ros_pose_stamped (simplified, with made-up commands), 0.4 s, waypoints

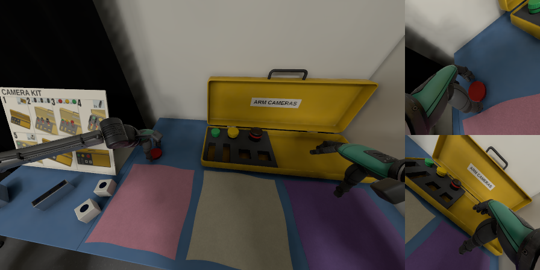R 438 -287 868, 21 5 -98, 96 15 21, 96, tips 15 -12 123, 21 106 124, 4 106 125, -13 107 122, -28 104 102. L 517 273 784, 0 0 -100, -100 -9 0, 65, tips 15 -7 125, 23 -88 126, 6 -87 125, -10 -40 66, -21 -39 59. Base. Head 8 30. Camera 191 13 1206, 72 12 -69, 14 -99 -3
right_pose: {position: {x: 0.4379, y: -0.2871, z: 0.8682}, orientation: {x: 0.644, y: 0.757, z: 0.088, w: 0.062}}
right_gripper: {position: 0.0960}
right_thumb: {thumb_x: 0.0150, thumb_y: -0.0121, thumb_z: 0.1230}
right_index: {index_x: 0.0211, index_y: 0.1057, index_z: 0.1242}
right_middle: {middle_x: 0.0040, middle_y: 0.1064, middle_z: 0.1253}
right_ring: {ring_x: -0.0125, ring_y: 0.1067, ring_z: 0.1216}
right_little: {little_x: -0.0281, little_y: 0.1044, little_z: 0.1022}
left_pose: {position: {x: 0.5170, y: 0.2731, z: 0.7841}, orientation: {x: 0.738, y: -0.675, z: 0.001, w: 0.001}}
left_gripper: {position: 0.0654}
left_thumb: {thumb_x: 0.0148, thumb_y: -0.0070, thumb_z: 0.1246}
left_index: {index_x: 0.0234, index_y: -0.0876, index_z: 0.1256}
left_middle: {middle_x: 0.0062, middle_y: -0.0872, middle_z: 0.1254}
left_ring: {ring_x: -0.0099, ring_y: -0.0401, ring_z: 0.0662}
left_little: {little_x: -0.0210, little_y: -0.0393, little_z: 0.0592}
base: {forward: 0.0000, left: 0.0000, turn_left: 0.000}
head: {pan: 0.141, tilt: 0.524}

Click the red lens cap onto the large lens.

right_thumb: {thumb_x: 0.0149, thumb_y: -0.0120, thumb_z: 0.1231}
right_index: {index_x: 0.0211, index_y: 0.1056, index_z: 0.1242}
right_ring: {ring_x: -0.0126, ring_y: 0.1067, ring_z: 0.1216}
left_pose: {position: {x: 0.5172, y: 0.2725, z: 0.7770}, orientation: {x: 0.738, y: -0.674, z: 0.001, w: 0.001}}
left_gripper: {position: 0.0584}
left_thumb: {thumb_x: 0.0149, thumb_y: -0.0080, thumb_z: 0.1247}
left_index: {index_x: 0.0236, index_y: -0.0860, index_z: 0.1256}
left_middle: {middle_x: 0.0062, middle_y: -0.0864, middle_z: 0.1254}
left_ring: {ring_x: -0.0099, ring_y: -0.0401, ring_z: 0.0652}
left_little: {little_x: -0.0213, little_y: -0.0393, little_z: 0.0597}
base: {forward: 0.0000, left: -0.0003, turn_left: 0.000}
head: {pan: 0.140, tilt: 0.525}
